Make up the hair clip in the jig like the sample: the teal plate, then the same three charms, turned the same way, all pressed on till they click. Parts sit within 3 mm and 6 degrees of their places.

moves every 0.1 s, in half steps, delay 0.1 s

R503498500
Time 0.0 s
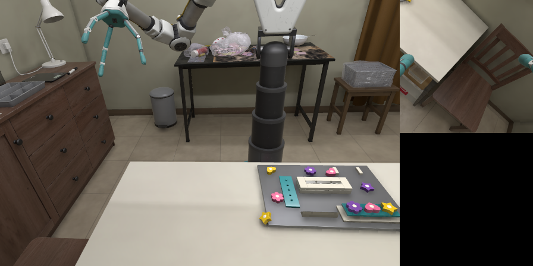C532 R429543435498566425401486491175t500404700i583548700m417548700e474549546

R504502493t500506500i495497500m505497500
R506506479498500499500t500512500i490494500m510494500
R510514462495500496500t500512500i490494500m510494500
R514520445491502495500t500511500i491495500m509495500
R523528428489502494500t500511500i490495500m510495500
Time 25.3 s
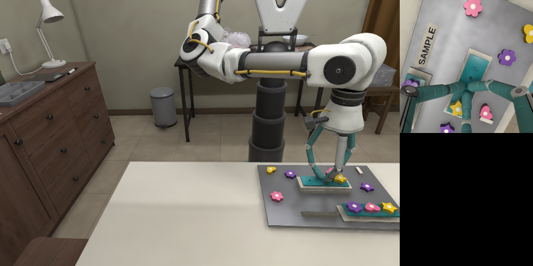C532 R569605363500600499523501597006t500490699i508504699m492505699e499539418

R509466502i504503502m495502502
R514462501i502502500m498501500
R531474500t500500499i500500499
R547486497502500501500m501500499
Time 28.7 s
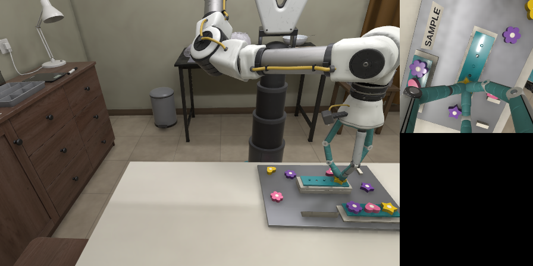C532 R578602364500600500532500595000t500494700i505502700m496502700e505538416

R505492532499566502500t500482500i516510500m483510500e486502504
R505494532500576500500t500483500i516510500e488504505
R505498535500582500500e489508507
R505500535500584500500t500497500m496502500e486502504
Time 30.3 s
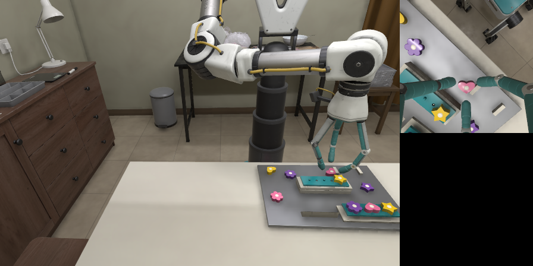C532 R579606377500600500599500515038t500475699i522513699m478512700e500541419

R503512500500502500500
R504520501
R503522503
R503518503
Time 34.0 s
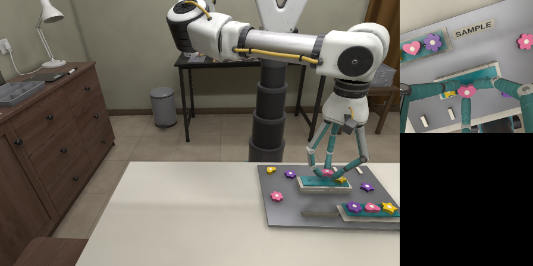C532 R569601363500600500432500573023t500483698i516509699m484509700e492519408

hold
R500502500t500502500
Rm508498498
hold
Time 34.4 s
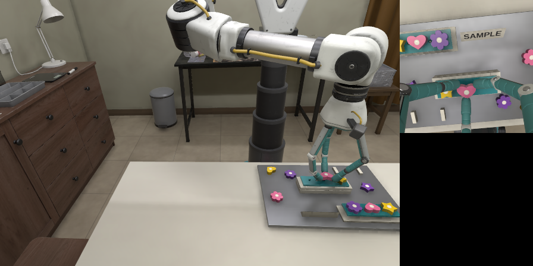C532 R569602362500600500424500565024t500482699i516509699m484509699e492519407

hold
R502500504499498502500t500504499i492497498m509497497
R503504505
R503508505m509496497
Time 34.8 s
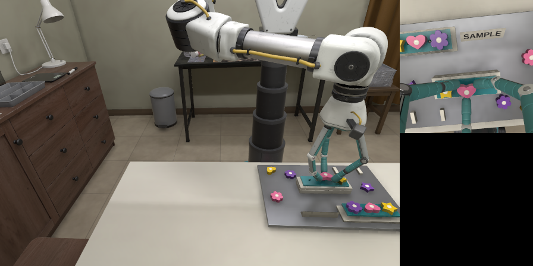C532 R569602363500600500424500565024t500482699i516509699m484509699e492519408

R502510504500498500500i491497497
R502512501i490497497
R502512501m509496497
R502510501
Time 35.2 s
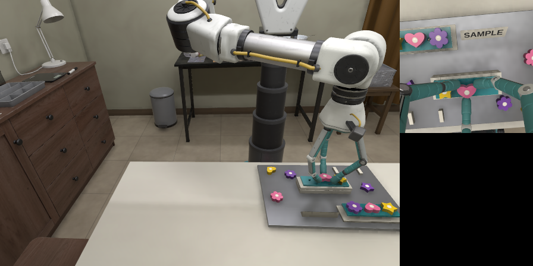C532 R569604363500600500423500564023t500483699i516509699m484509699e492520408

R503508503t500505499i489496497m511496497
R502506504
hold
hold
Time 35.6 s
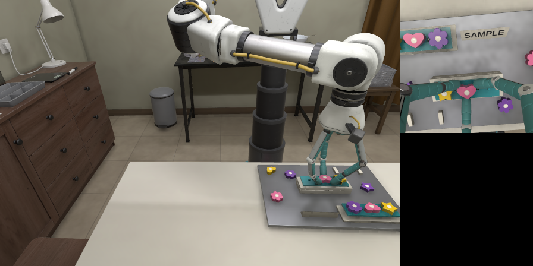C532 R569605363500600500423500564023t500483699i516509699m485509699e492520408

R500502503
R500500503
R499500502
R500500500
R500502500
hold
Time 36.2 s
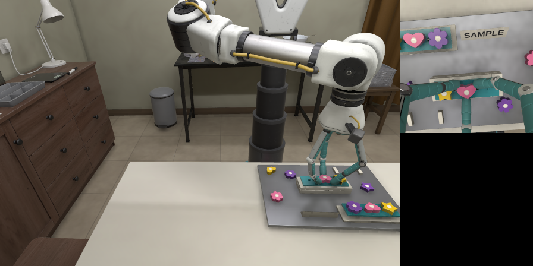C532 R569605363500600500423500564023t500483699i516509699m485509699e492520408

R500504503
hold
R500504503
hold
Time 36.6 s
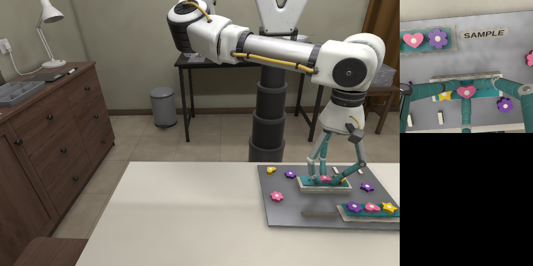C532 R569605363500600500423500564023t500483699i517509699m484509699e492520408

hold
R502502501t500502499i494498498m505498498
R502498501t500499500i500500501m500500501
Ri501501500m499501500
R503498503t500498500i501501500m499501500
Rt500498500i502501500m498501500
Rt500498500i502501500m498501500
Rt500498500
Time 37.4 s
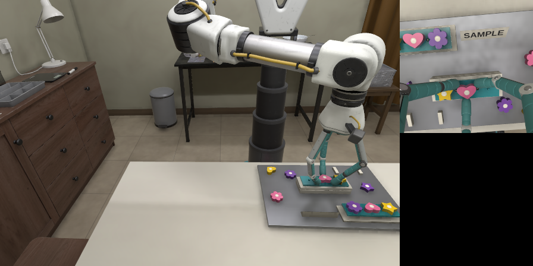C532 R569605363500600500423500564028t500480699i519510699m483510699e493520408

R502496501i501501500
R502488501
R502478501
R502472501t500499500m499501500e497496500
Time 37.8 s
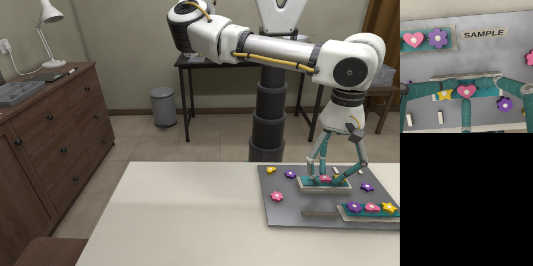C532 R569604363500600500423500564031t500479699i520511699m481511699e492520408

R502474501
hold
hold
hold
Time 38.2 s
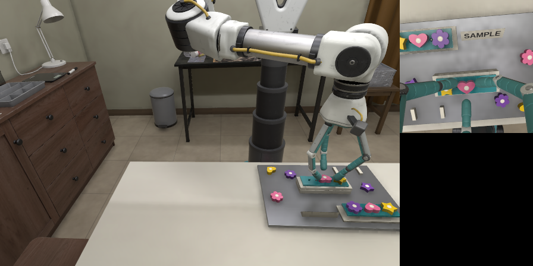C532 R568600363500600500423500564032t500478699i520511699m480511699e492519408

hold
R502496504t500504500i496498500m504497500
R502496507m504498500
Rm504498500
Rt500504500i497498500m504498500
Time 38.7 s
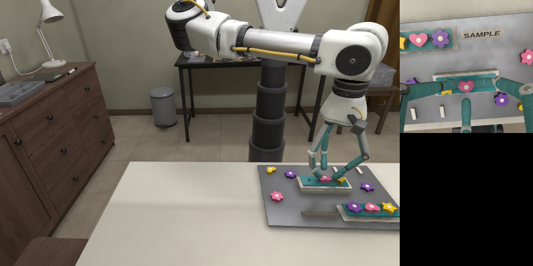C532 R569600363500600500423500564025t500481699i516509699m484509699e492519408

Ri497498500m504498500
Rt500503500m504498500
Rt500503500i497498500m504498500
Rt500503501i497499501m504498501
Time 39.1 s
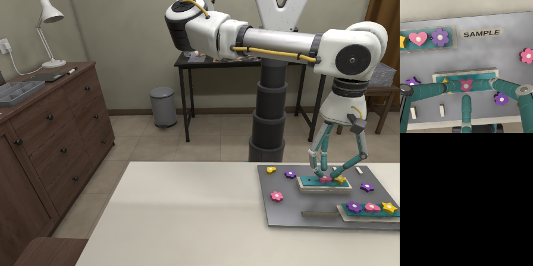C532 R568600364500600500423500564016t500485699i513507699m488507699e492519408

Rt500503500i497499500m504498500
Rt500504500i496498500m504497500
Rt500505500i496497500m505497500
Rm504497500
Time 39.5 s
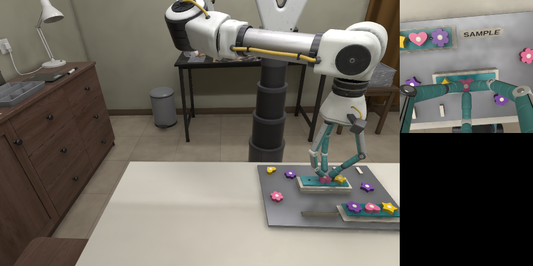C532 R568600364500600500423500564007t500490699i509505699m493504700e492519408

Rt500504500i496498500m504498500
Rt500505500i496498500
R502504501t500505500i495498500
R502510501t500503499i496498499m505496498
R502514501t500505498i493496497m508495497
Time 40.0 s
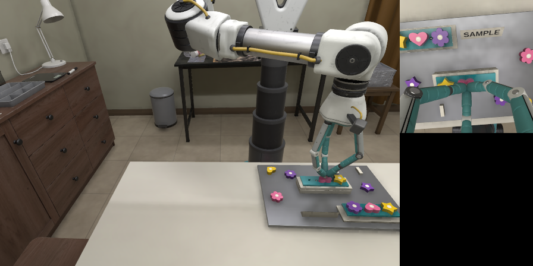C532 R568601364500600500423500564000t500494700i506504700m495503701e492519408

R503512503t500506498
R503512503t500506498i493496497
R502516501
R502520501t500508497i489494496m511493496
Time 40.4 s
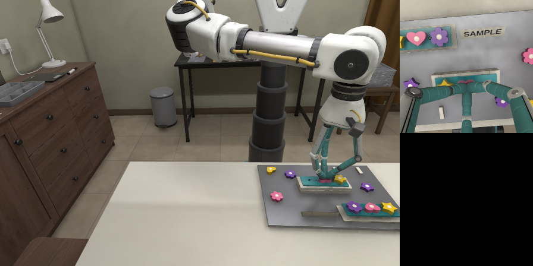C532 R569602364500600500423500564000t500495700i506503700m496503700e492520408

R502524501t500516493i480489490m520487490
R502526501t500521490i472484486m528482485
hold
Rt500519492i474485488m526484487
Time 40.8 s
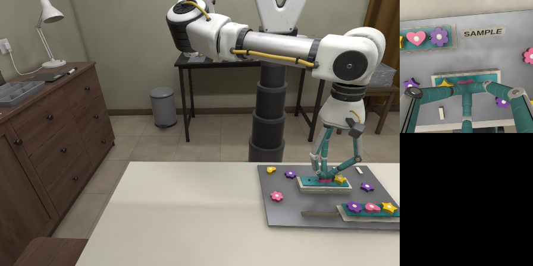C532 R569602364500600500423500564000t500496699i505503699m497503699e492520408

Rt500520492i474485487m526483487
hold
R499518502500498500500
R495506506500492500500
R490494512500484500500t500519492
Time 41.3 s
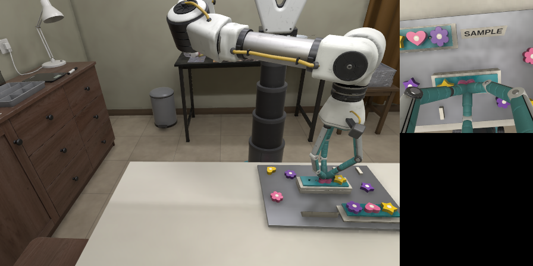C532 R569602364500600500423500564000t500496699i505502699m497503699e492520408

R481490520502470501500t500511495i483491492m516489492
R470490527502458501500t500495499i501501498m498500498
R463492532500446500500t500483501i513508501m485507500
R457496537500438500500t500483501i514509501m484509501
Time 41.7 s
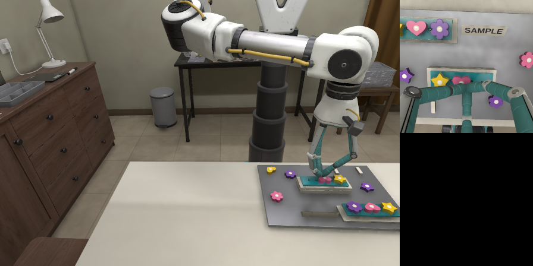C532 R564601367500600500410500544005t500490698i508503698m494504698e486519410

R455502539500432500500
R457506540500432500500
R461512535502440501500
R469514529502452501500
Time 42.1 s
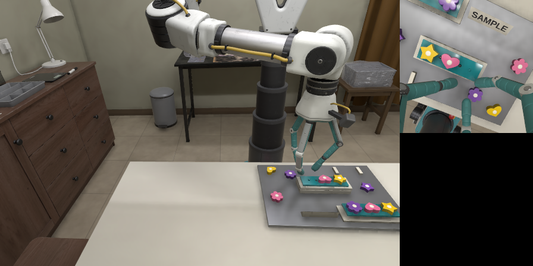C532 R557602373500600500401500510032t500477700i519511700m481511700e477517413

R479516519502468501500
R490516512500480500500
R495512506500490500500
hold
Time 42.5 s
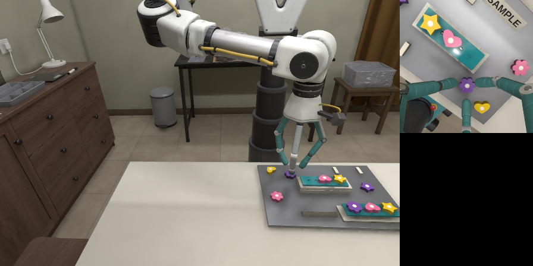C532 R553605376500600500400500491032t500477700i519511700m481511700e474517414

hold
R503498503
hold
R503498503
R502504501
R500512500
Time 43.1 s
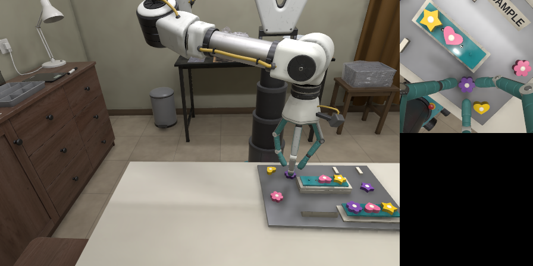C532 R553606376500600500401500490032t500477700i519511700m481511700e474517414

R500520500
R502524501
R502520501
R502514501
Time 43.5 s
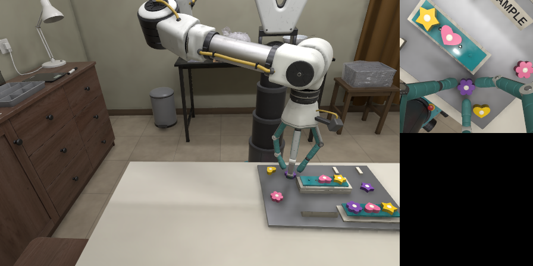C532 R553609376500600500400500490032t500477700i519511700m481511700e475519415

hold
hold
hold
Rt500505500i495498500m505497500
hold
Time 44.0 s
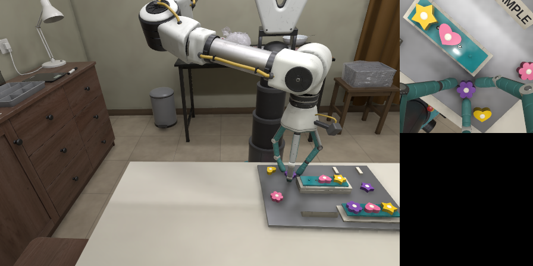C532 R553611376500600500400500490032t500477700i519511700m481511700e475519415

Rt500505500i495497500m505497500
Rt500505500i496497500m504497500
Rt500504499i495497498m506497498
Rt500507497i490494496m511494496
Rt500508497i489494495m512493495
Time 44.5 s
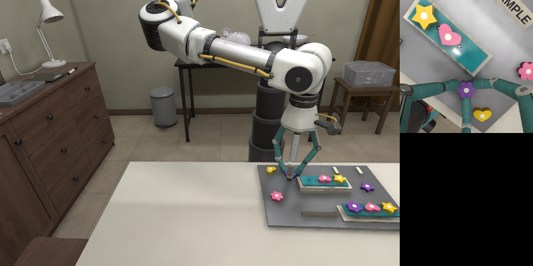C532 R553611376500600500400500490022t500483699i515509700m485509700e475519415

hold
Rm510494496
R503498503
hold
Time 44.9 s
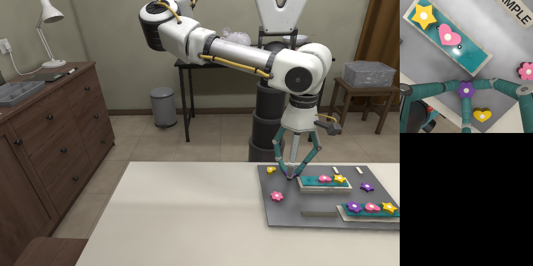C532 R553611376500600500400500490021t500483699i514508699m486508699e475519415

hold
R502482501
R503466500500498500500
R505450494500486500500
R511450486500468500500
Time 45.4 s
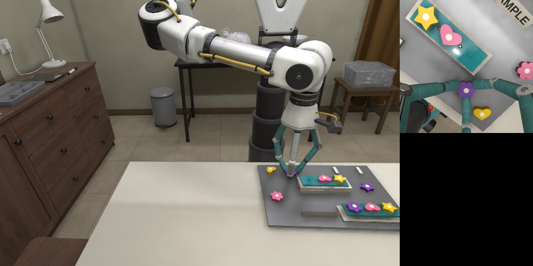C532 R553606376500600500401500488021t500483699i514508699m485508699e474517414

R519460477500448500500
R524474468502430501500
R526486465502422501500
R527492460500420500500
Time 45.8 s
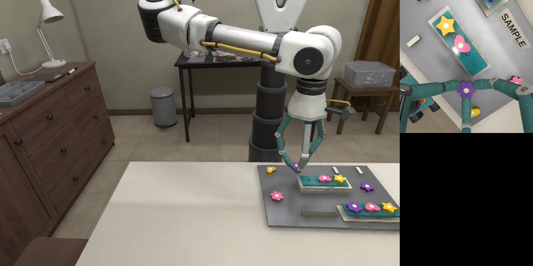C532 R555601372500600500409500458021t500483699i514508699m485508699e478513410

R525498466500428500500
R520500472500440500500
R515504481499456502500
R509504489497472500500
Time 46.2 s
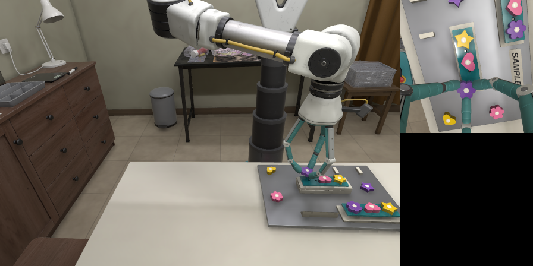C532 R559601366500600501434500425021t500483699i514508699m485508699e483511407

R507502495498484499500
R504500498
hold
hold
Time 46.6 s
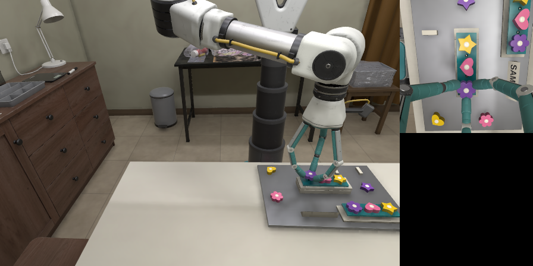C532 R560602364500600500442500419021t500483699i514508699m485508699e484511407

hold
R502500501
R500502500
R500506500
R500508503
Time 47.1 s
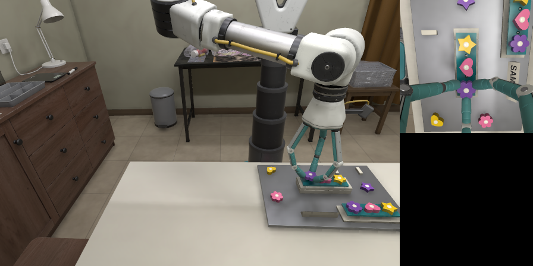C532 R560603364500600500441500419021t500483699i514508699m485508699e484511407

R500508503
R502508501
R502506501
hold
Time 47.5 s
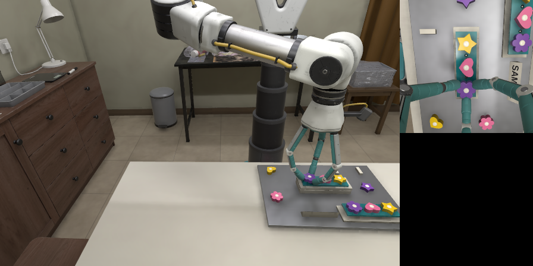C532 R560604364500600500441500419021t500483699i514508699m485508699e484512408

hold
R502500501
hold
hold
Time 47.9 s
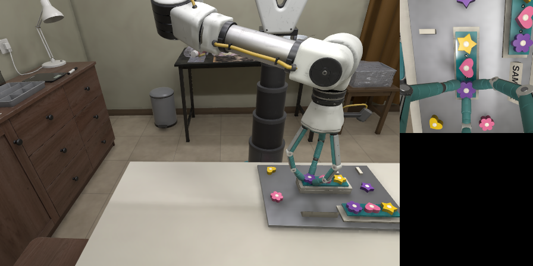C532 R560604364500600500441500419021t500483699i514508699m485508699e484512408

Rt500504499i495497499m506497498
R502498501t500499500i500500501m500500501
Ri501501500m499500500
Rt500498500i501501500m499501500
Rt500498500i502501499m498501499
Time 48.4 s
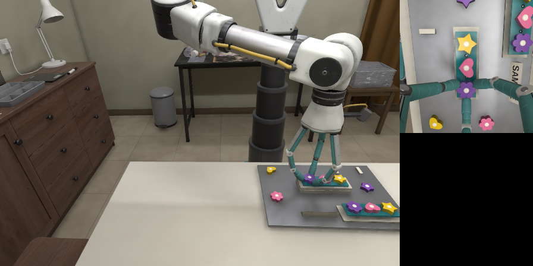C532 R560604364500600500441500419024t500481699i516509699m484509700e484512408

Rt500498500
Rm498501500
R503496503t500499500i501501500m498501500
R503488503t500499500
R502478501i501501500
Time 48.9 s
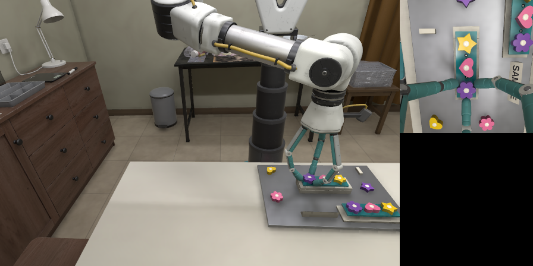C532 R560604364500600500441500419029t500479699i518511699m481511699e484512408

R502474501
R502476501
hold
hold
